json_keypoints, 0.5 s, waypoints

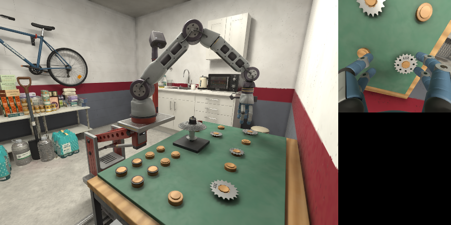R 829 274 114, 0 0 -100, -35 94 0, 89, tips 18 -53 147, 18 52 147, -18 52 147, -18 -52 147. Camera 994 -657 359, -59 77 -24, 80 61 1
{"arm": {"points": [829.0, 273.9, 234.2, 847.7, 222.9, 114.1, 809.9, 325.4, 114.4], "thumb": [18.3, -52.8, 146.8], "index": [18.4, 52.4, 146.6], "middle": [-18.4, 52.4, 146.8], "ring": [-18.4, -52.2, 146.7]}}

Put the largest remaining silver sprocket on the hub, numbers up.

{"arm": {"points": [861.0, 326.4, 184.8, 881.3, 276.7, 64.4, 841.6, 378.3, 65.2], "thumb": [18.3, -52.1, 146.3], "index": [18.4, 52.1, 146.5], "middle": [-18.4, 51.9, 146.7], "ring": [-18.4, -51.9, 146.6]}}
